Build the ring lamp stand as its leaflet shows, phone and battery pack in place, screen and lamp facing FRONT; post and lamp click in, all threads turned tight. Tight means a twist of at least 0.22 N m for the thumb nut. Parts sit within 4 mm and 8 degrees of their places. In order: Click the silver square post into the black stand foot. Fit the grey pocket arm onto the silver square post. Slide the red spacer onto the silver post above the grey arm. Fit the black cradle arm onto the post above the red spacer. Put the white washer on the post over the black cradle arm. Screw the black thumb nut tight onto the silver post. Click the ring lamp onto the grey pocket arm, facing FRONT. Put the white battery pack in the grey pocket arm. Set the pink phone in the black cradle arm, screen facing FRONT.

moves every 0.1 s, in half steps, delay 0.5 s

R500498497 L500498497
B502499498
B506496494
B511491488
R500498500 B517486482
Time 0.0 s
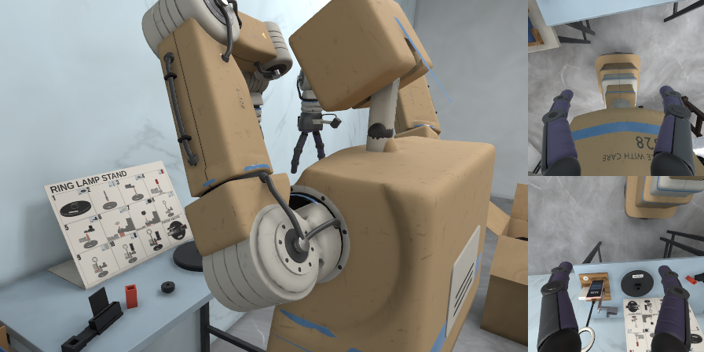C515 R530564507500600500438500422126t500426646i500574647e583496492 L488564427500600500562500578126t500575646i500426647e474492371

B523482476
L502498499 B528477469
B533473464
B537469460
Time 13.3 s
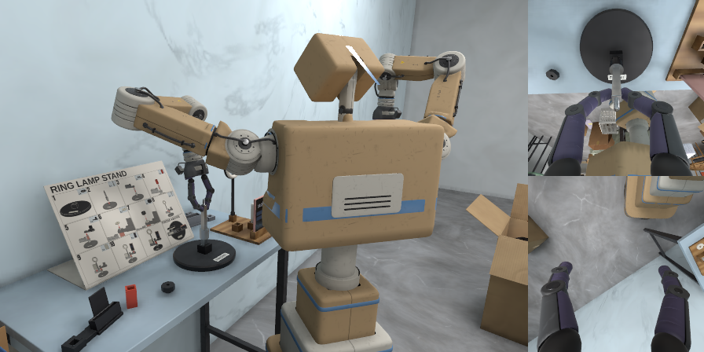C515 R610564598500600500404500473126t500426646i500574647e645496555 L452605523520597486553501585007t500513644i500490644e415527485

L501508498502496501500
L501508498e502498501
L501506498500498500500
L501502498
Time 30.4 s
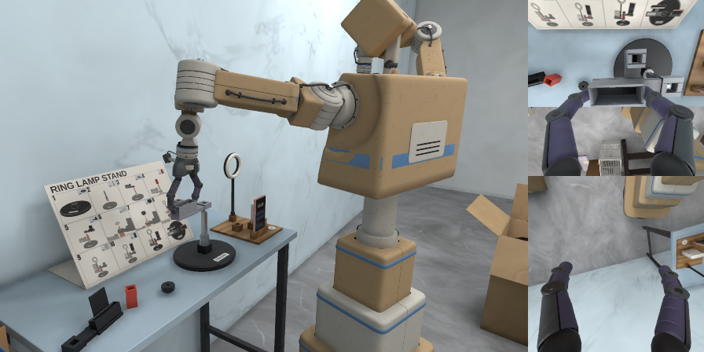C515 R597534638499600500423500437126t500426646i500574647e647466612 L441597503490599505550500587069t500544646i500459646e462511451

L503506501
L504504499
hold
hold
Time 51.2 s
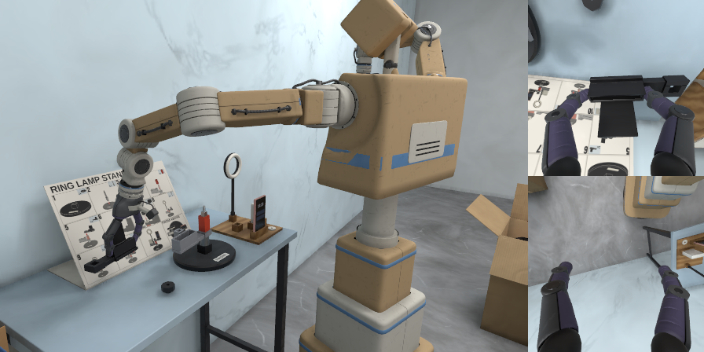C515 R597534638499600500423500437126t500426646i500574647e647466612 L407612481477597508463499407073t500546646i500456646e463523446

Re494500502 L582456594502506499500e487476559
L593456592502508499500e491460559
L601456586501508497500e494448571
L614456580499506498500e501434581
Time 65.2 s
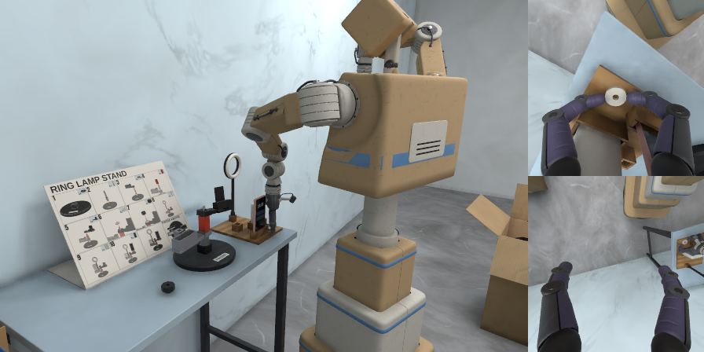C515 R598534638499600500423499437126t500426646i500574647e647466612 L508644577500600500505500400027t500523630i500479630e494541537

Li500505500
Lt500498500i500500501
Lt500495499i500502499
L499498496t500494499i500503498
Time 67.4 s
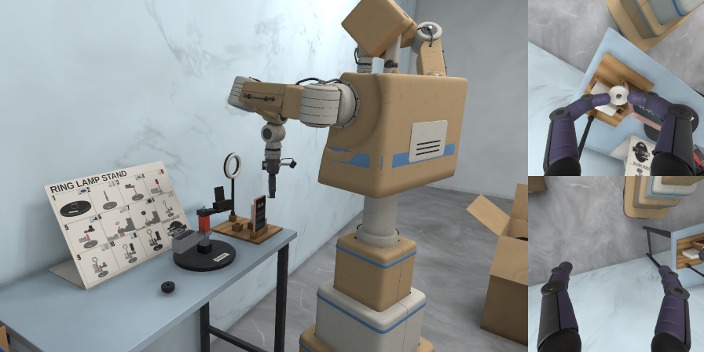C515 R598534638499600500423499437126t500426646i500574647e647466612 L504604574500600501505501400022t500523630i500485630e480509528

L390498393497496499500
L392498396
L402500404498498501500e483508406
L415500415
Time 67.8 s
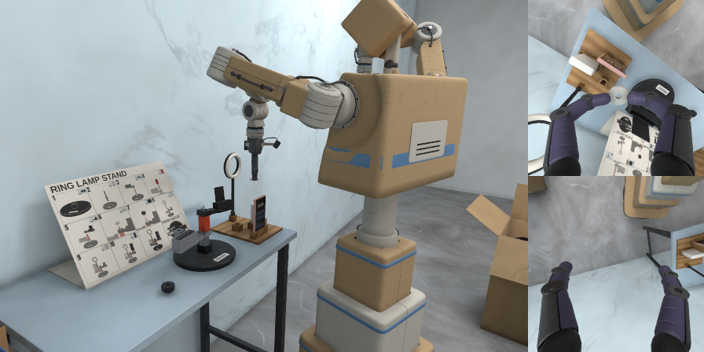C515 R597534638499600500423499437126t500426646i500574647e647466612 L485589555500600502506502400021t500523631i500485631e467498505

L444504441
L468512466
L489526488
L498538497
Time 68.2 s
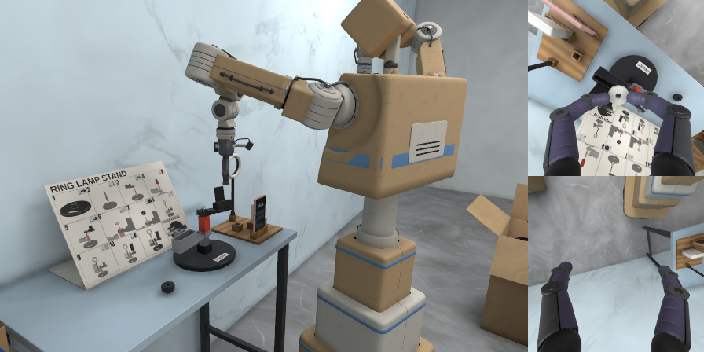C515 R597534638499600500423499437126t500426646i500574647e647466612 L463589534501600501508501400021t500523631i500485631e460500481

L502544499
L503540501
L502528499
L502514499
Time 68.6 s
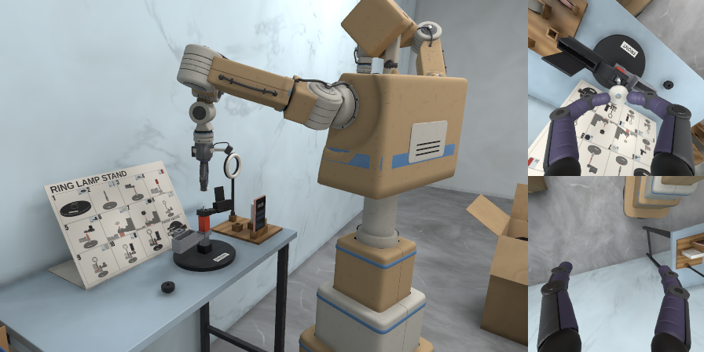C515 R597534637499600500423499437126t500426646i500574647e647466612 L452591524501600501508501400021t500523631i500485631e460503474

L503504498
hold
hold
hold
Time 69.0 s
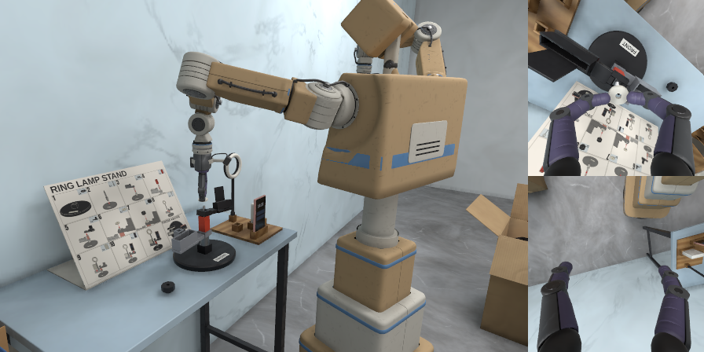C515 R597534638499600500423500437126t500426646i500574647e647466612 L452600524500600500508500400021t500523631i500485631e459507476

hold
hold
L504496502
hold
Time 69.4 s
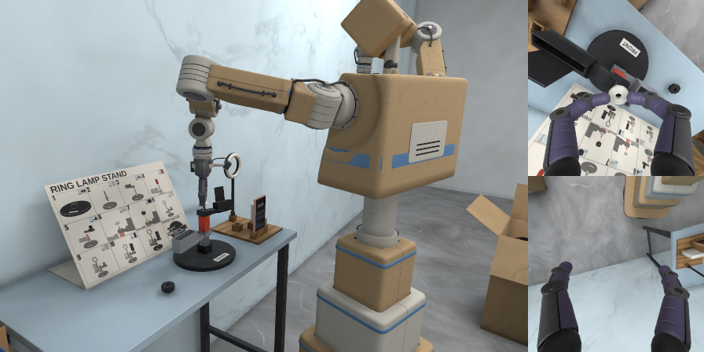C515 R597534638499600500423499437126t500426646i500574647e647466612 L452601524500600500508500400021t500523631i500485631e458507476

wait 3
L502498499
L502500499498498501500
hold
L504500499499500503500
L504504499
L503506498
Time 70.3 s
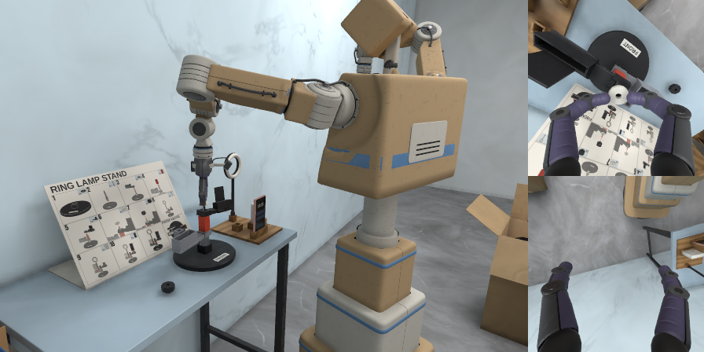C515 R597534638499600500423499437126t500426646i500574647e647466612 L452601524500600500508500400021t500523631i500485631e458507476

L502508499
L502508499
L502508499
L502508499
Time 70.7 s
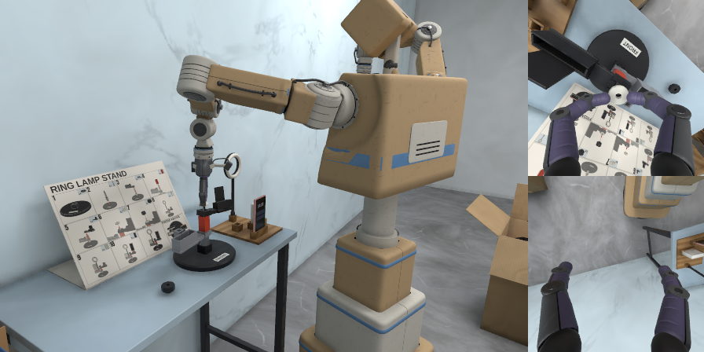C515 R597534638499600500423499437126t500426646i500574647e647466612 L452602524499600500508500400021t500523631i500485631e458508477

L502508499
L503508498
L503504498
hold
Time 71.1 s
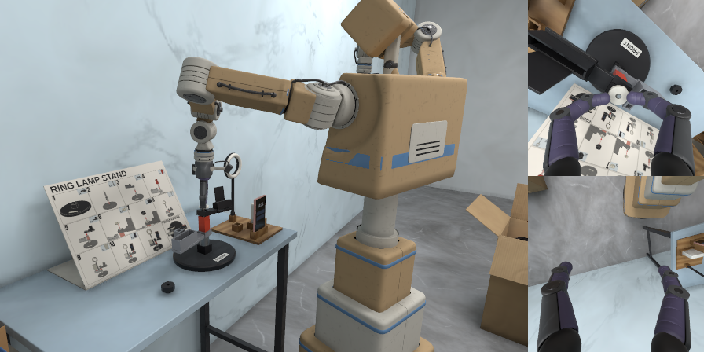C515 R597534638499600500423499437126t500426646i500574647e647466612 L452604524499600500508500400021t500523631i500485631e458509477

hold
Lt500497498i500504498
L502496499t500499499i500502499
Lt500501500i500499500
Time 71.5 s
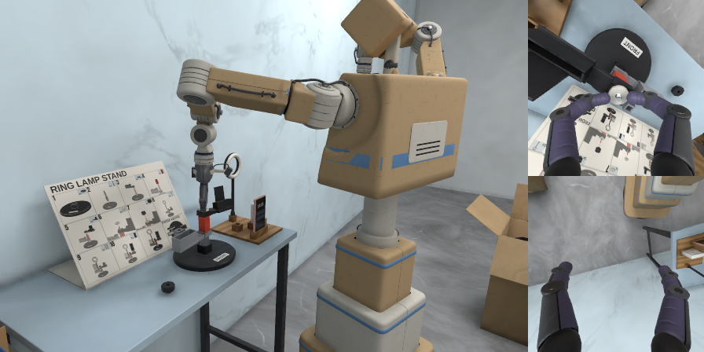C515 R597534638499600500423499437126t500426646i500574647e647466612 L452606524499600499508500400021t500523631i500485631e458510478

Lt500504500i500497500
Lt500506500i500494500
Lt500508500i500487500
Lt500503500i500489500
hold
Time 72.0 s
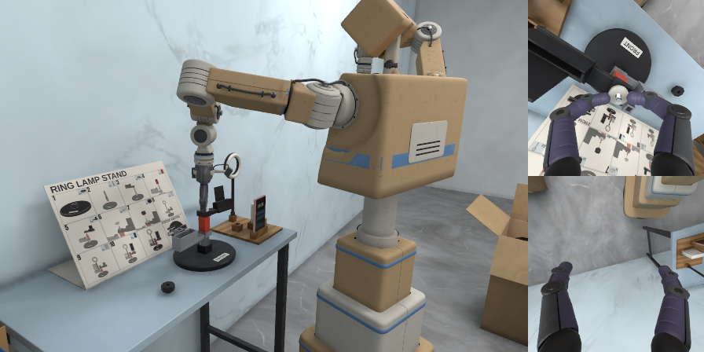C515 R597534638499600500423499437126t500426646i500574647e647466612 L452606524499600500508500400022t500523631i500485631e458510478

L502494499i500497499
L502490499
L503484501
L504472499
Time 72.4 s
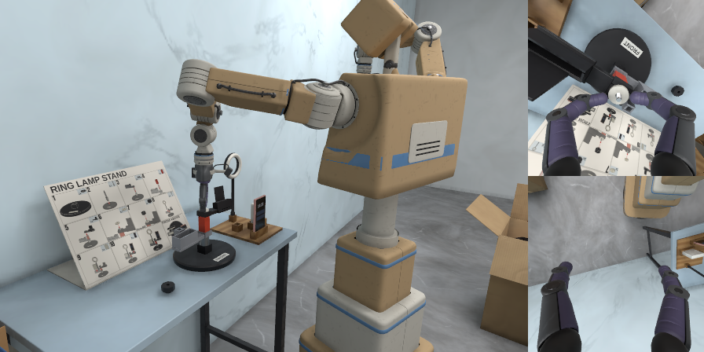C515 R597534638499600500423500437126t500426646i500574647e647466612 L452606524499600500508500400036t500529631i500477631e458510477

L503462498
L502466499
L502476499
hold
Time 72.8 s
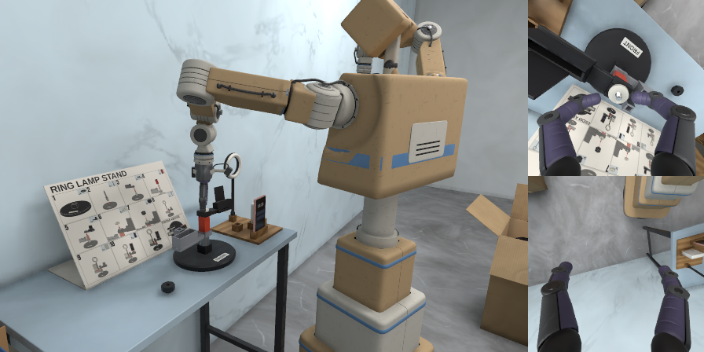C515 R597534638499600500423499437126t500426646i500574647e647466612 L452605524499600500508500400041t500529631i500472631e458509477

hold
hold
hold
hold
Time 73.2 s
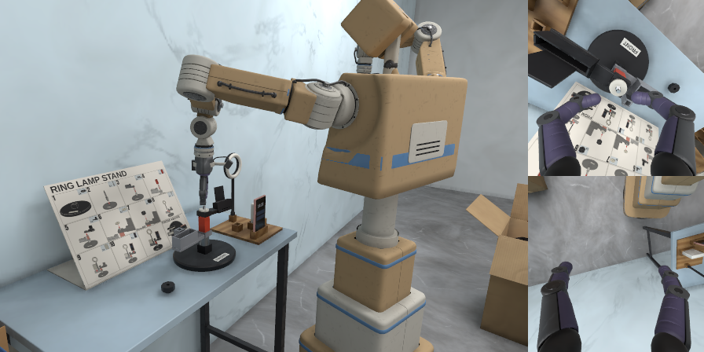C515 R597534638499600500423499437126t500426646i500574647e647466612 L452599524499600500508500400041t500529631i500472630e459507476

Lt500505505i500495506
Lt500515512i500481514
Lt500530516i500465516
Lt500537511i500461510
Lt500526504i500473503
Lt500517499i500487499
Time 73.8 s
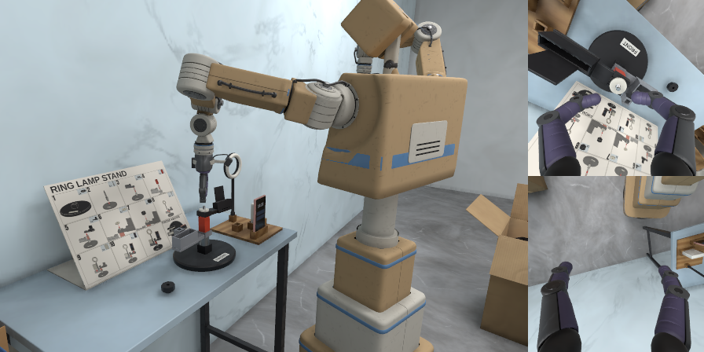C515 R597534638499600500423500437126t500426646i500574647e647466612 L452599524499600500508500400043t500530632i500471632e459506476

hold
Li500499500
L502494499t500495500i500506500
L500486493500498500500t500487500i500513500
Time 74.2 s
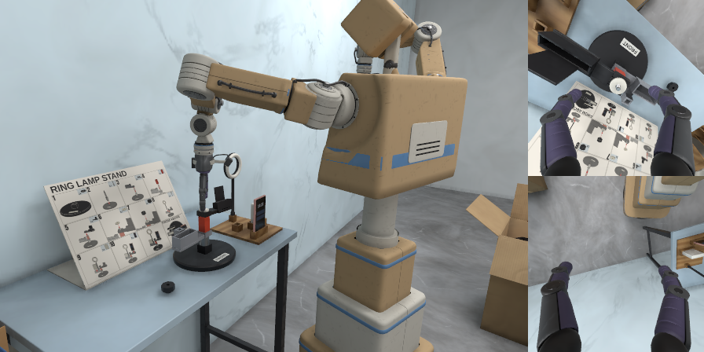C515 R597534638499600500423499437126t500426646i500574647e647466612 L452599524499600500508500400121t500567647i500430647e459506476

L498478482500494500500
L491474461500488500500t500490499i500511499
L483478439500482500500t500494500i500511500
L477502419500476500500t500495500i500512500
L473530410500472500500t500495500i500513500
L471544406500470500500t500494500i500512500
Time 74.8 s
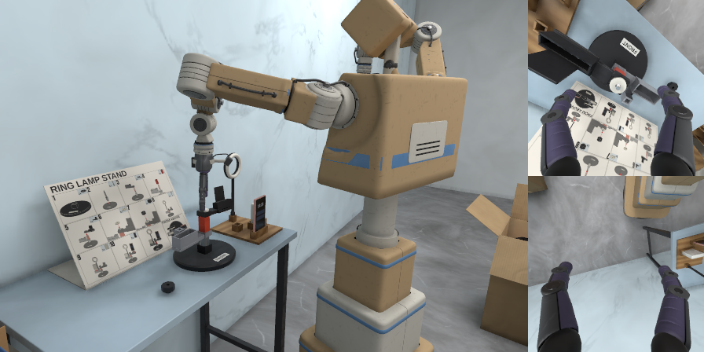C515 R597534638499600500423499437126t500426646i500574647e647466612 L452597523499600499509500400113t500565647i500436647e459506474

L471546406500470500500t500493500i500512500
L473548402500470500500t500492500i500512500
L473548405500472500500t500491500i500505500
L473548405498472501500t500491500i500505500
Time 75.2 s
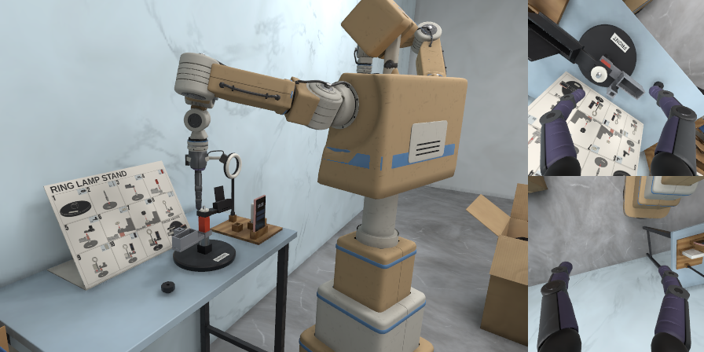C515 R597534638499600500423499437126t500426646i500574647e647466612 L448596510499600500523500403092t500557646i500449647e460510459

L474546411498472501500t500492500i500503500
L479550425498476501500t500492500
L487554444500482500500t500496499i500507499
L493558468t500484497i500525494
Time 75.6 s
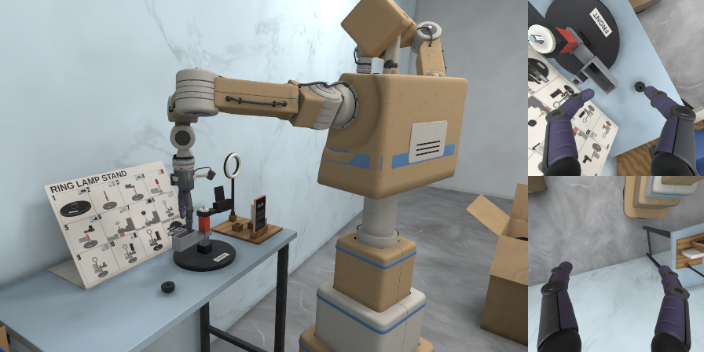C515 R597534638499600500423499437126t500426646i500574647e647466612 L442606491500600500543500410069t500548646i500463647e464518445

Re494500502 L498558487499496503500t500495499i500507499e491516516
L501556497t500499500i500494501e490518521
L503548498t500505502e492518520
L503532501t500503501
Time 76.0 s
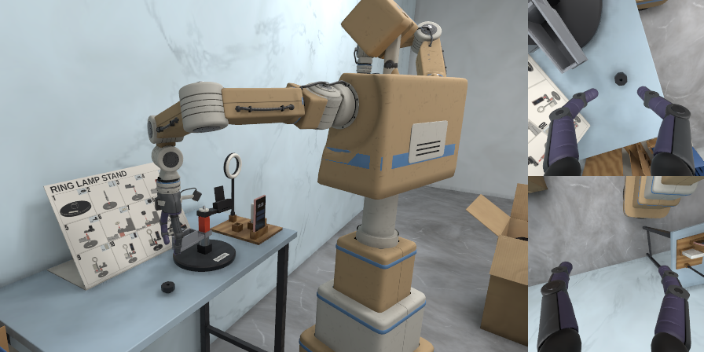C515 R597534637499600500423499437126t500426646i500574647e647466612 L436617474501600500558499419056t500538646i500466647e467523439

L503516501
hold
hold
hold
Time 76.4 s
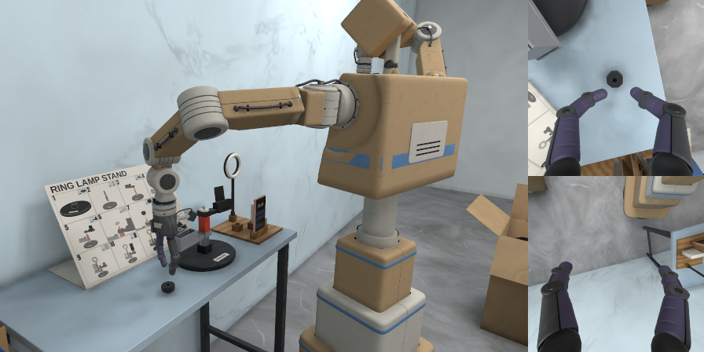C515 R597534638499600500423500437126t500426646i500574647e646466612 L436630471500600499561499421042t500532645i500473646e465526442

L503500501
L503506501
L504514502
L502522503t500499500i500501500
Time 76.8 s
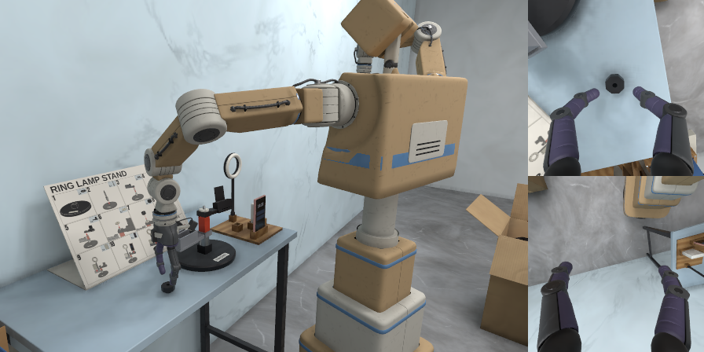C515 R597534637499600500423500437126t500426646i500574647e647466612 L436633471500600500561500421050t500534646i500467646e465526443

L502528503t500494499i500509499
L503528501t500495500i500504500
L502518499t500495500i500504500
L502508499t500493499i500510498
Lt500482494i500527491
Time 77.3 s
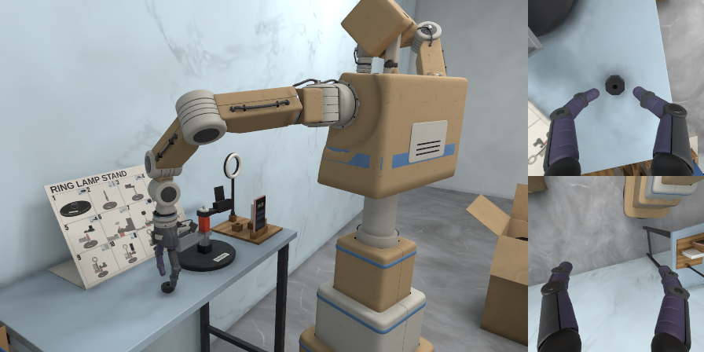C515 R597534637499600500423500437126t500426646i500574647e647466612 L436636472500600500561500421050t500534646i500467646e464528445

L503498501t500495499i500508499
Lt500504501i500494502
Lt500489498i500515496
Lt500474490i500536483
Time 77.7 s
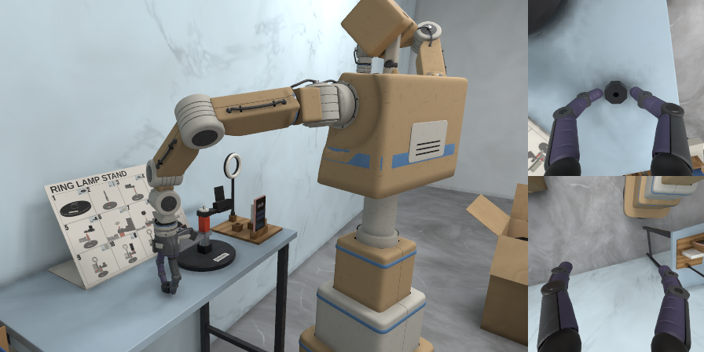C515 R597534638499600500423500437126t500426646i500574647e647466612 L435641472500600499561500421039t500528646i500472646e463530448

Lt500464481i500548468
Li500547469
Lt500465481i500548468
hold
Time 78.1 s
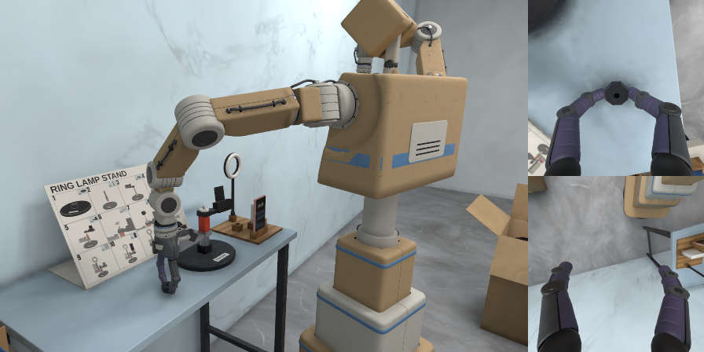C515 R597534637499600500423500437126t500426646i500574647e647466612 L436642472500600500561500421032t500526645i500477646e463530448

Lt500466482
hold
hold
L503484501
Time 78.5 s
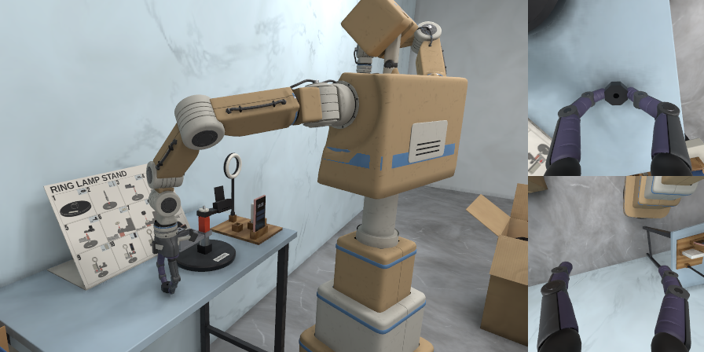C515 R597534637499600500423500437126t500426646i500574647e647466612 L435642472500600500561500421026t500522644i500479645e463530448

L505466504
L509428521
L517396539502500499500
L523374564
L528374578
L532380594
L536392604e473462561
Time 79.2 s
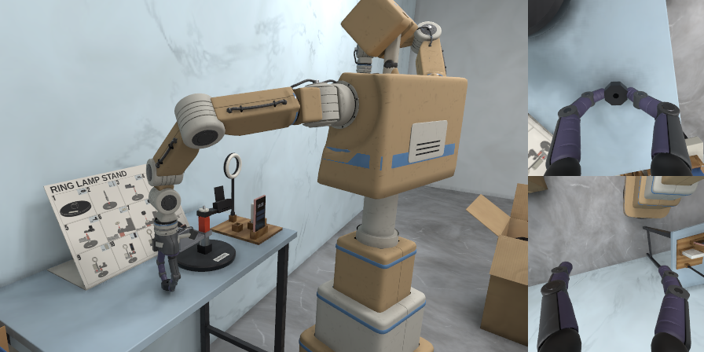C515 R597534637499600500423500437126t500426646i500574647e647466612 L436638473500600500561500421026t500522645i500479645e464527445

L541406619e468446586
L546424626e472430605
L544440620e482428610
L539448606500502500500e493438601
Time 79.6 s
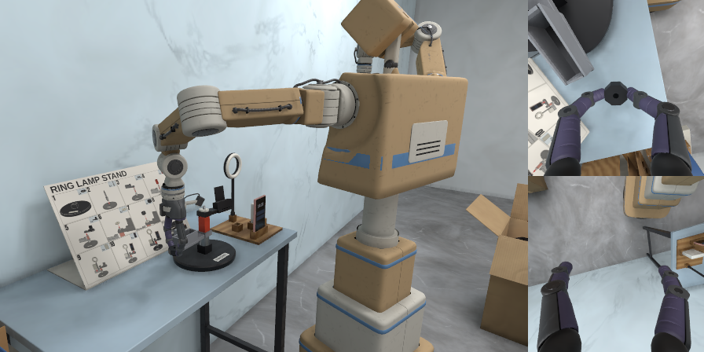C515 R597534637499600500423500437126t500426646i500574647e646466612 L440614486499600501561501421026t500521645i500479645e464522444

L527466573
L518482541
L507498514
L502508503
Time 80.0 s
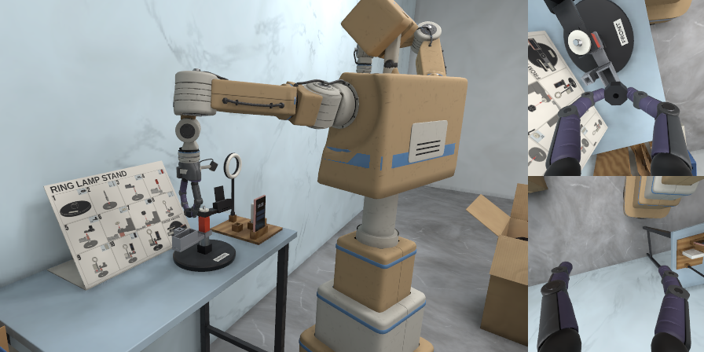C515 R597534638499600500423500437126t500426646i500574647e646466612 L448597510500600501561501421026t500521645i500479645e459510463

L502518499
L502522499
L502516499
L502508499
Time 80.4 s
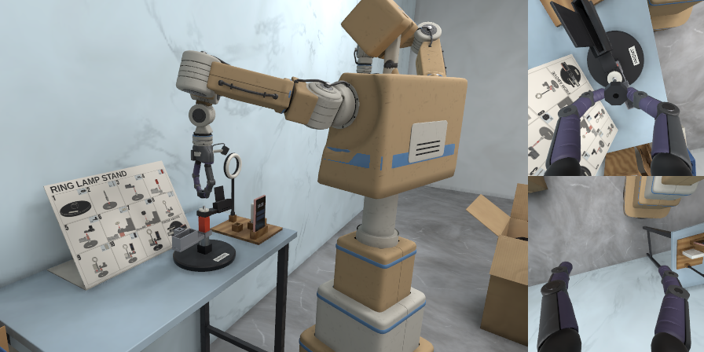C515 R597534638499600500423499437126t500426646i500574647e647466612 L452591523499600500560501420026t500521645i500479645e459505473

L503504498
hold
hold
hold
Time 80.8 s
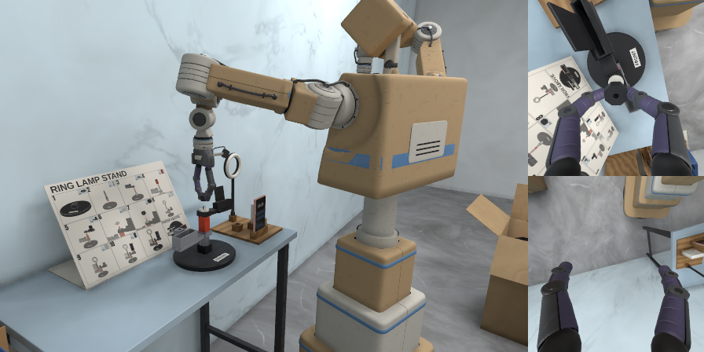C515 R597534638499600500423499437126t500426646i500574647e647466612 L452595523500600501560501420026t500521645i500479645e459507473

hold
L502498499
L502500499500498500500
hold
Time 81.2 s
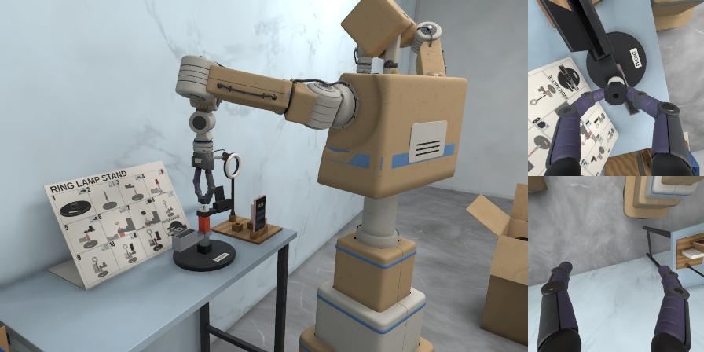C515 R597534638499600500423499437126t500426646i500574647e647466612 L452597523500600501560501420026t500521645i500479645e458507473

L502502499
L502504499
L503506498
L503506498
L503508498
L502508499
L502506499
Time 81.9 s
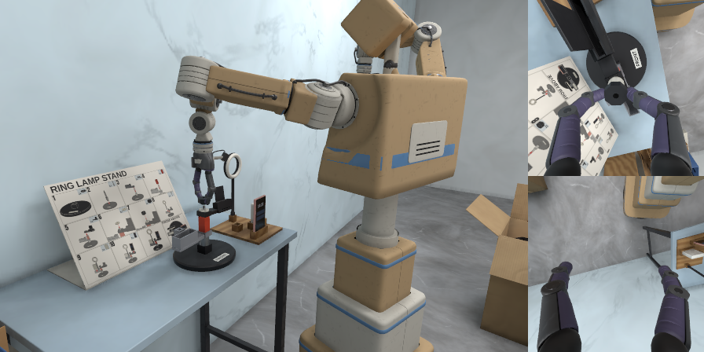C515 R597534638499600500423499437126t500426646i500574647e647466612 L452597523500600501561501421026t500521645i500479645e458508474

L502506499
L502504499
hold
L502498499
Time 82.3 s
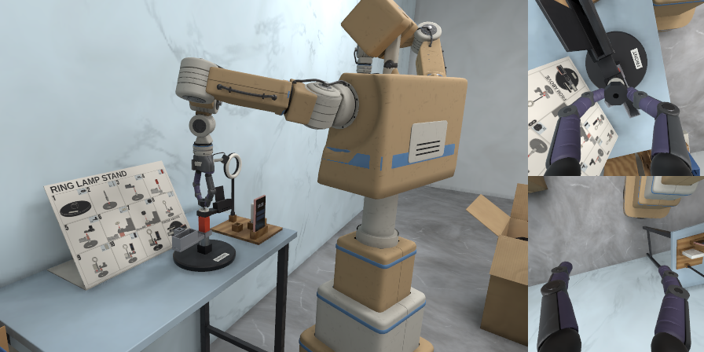C515 R597534638499600500423499437126t500426646i500574647e647466612 L452599523500600501561501421026t500521645i500479645e458509474

hold
hold
hold
hold
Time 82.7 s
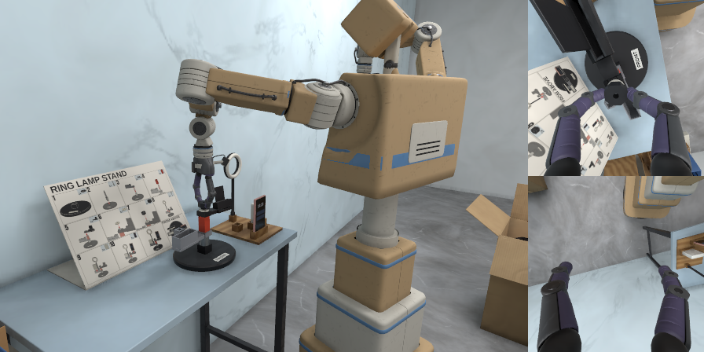C515 R597534638499600500423499437126t500426646i500574647e647466612 L452601523500600501561501421026t500521645i500479645e458510474

hold
L502498499501524502500
L502498499501552502500
L503498501500586500500
L503498501500608500500
L503498501500620500500e502486506
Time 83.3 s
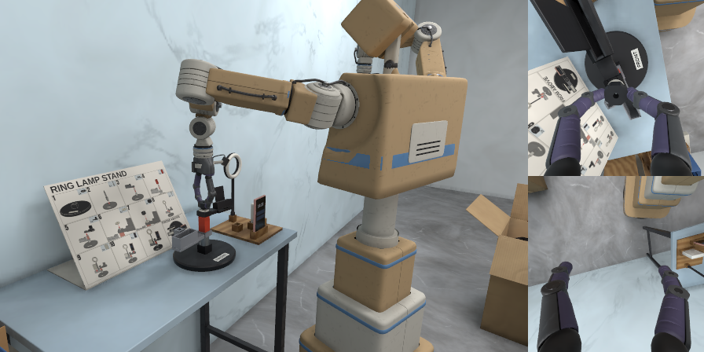C515 R597534638499600500423499437126t500426646i500574647e647466612 L452601523500600501561501421026t500522645i500479645e458510474

L504498499501622502500
L504498499501622502500
L504498499500626500500
L504498499500624500500
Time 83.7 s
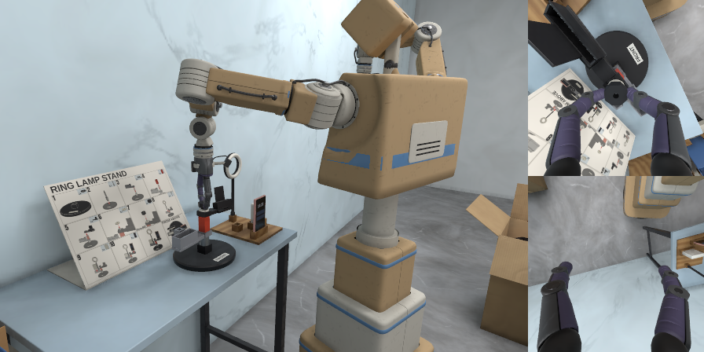C515 R597534638499600500423499437126t500426646i500574647e647466612 L452601523500600501522501402026t500522645i500479645e458509474

L504498499500624500500
L504498499500626500500e499502506
L504498499500622500500
L504498499500624500500
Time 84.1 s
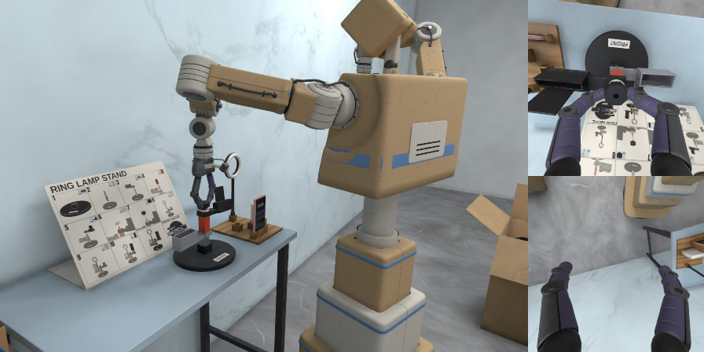C515 R597534638499600500423500437126t500426646i500574647e647466612 L452601523500600501440501420026t500522645i500479645e459507474

L506498498501624502500
L506498498500622500500e498506501
L506498498500624500500
L504498499500624500500
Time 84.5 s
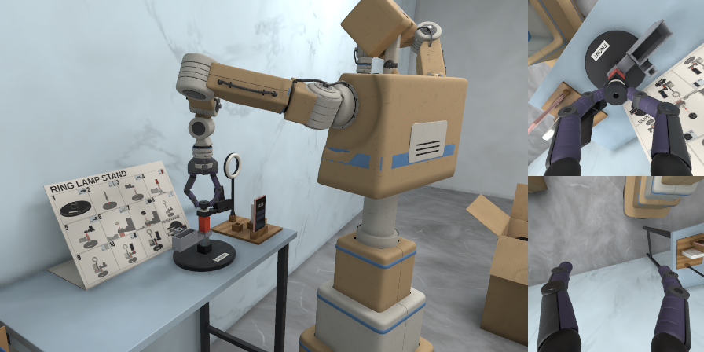C515 R597534638499600500423500437126t500426646i500574647e647466612 L452601523501600500400501494026t500522645i500479645e459507475

L505498497500624500500
L505498497500624500500e500502507
L503498498500622500500
L503498498500624500500
